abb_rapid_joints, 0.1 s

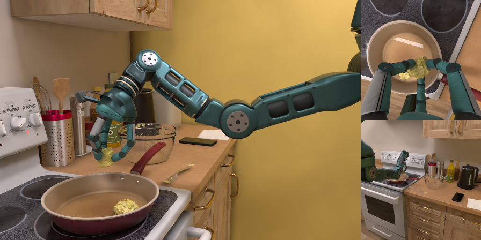R joints -57 63 64 39 -91 126, 361 578 122, 8 25 -97, 52 -84 -17, 28, tips 0 -23 151, 18 11 151, -19 11 152. Torso joints 611. Camera -413 760 355, 88 -44 -19, -44 -90 0
MoveAbsJ [-56.9,63.2,63.9,38.8,-90.7,125.8], vmax, fine, tool0;
g_MoveTo 27.7;
Set_thumb [0.0,-22.9,151.5];
Set_index [18.3,10.6,151.2];
Set_middle [-19.4,11.2,151.5];
Set_torso [610.8];

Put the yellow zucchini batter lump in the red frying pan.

MoveAbsJ [-58.5,60.3,61.1,40.1,-87.2,120.4], vmax, fine, tool0;
g_MoveTo 24.1;
Set_thumb [0.0,-22.4,151.3];
Set_index [17.3,10.0,150.8];
Set_middle [-17.4,9.8,150.7];
